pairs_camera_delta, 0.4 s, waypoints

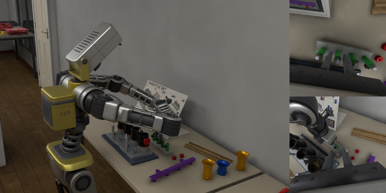R 110 160 1816, 13 53 84, 97 9 -20, 25. L 81 251 1970, -2 95 33, 49 29 -82, 33. Base. Camera 931, 2 -95 -33

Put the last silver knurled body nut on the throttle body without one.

R: position x=+1 y=+0 z=+0 rotation rx=+0.3 ry=-0.1 rz=+0.2 grip=-10 | L: position x=+0 y=+2 z=+1 rotation rx=+0.1 ry=-0.6 rz=-0.3 | base forward=+0 left=+0 turn_left=+0.0
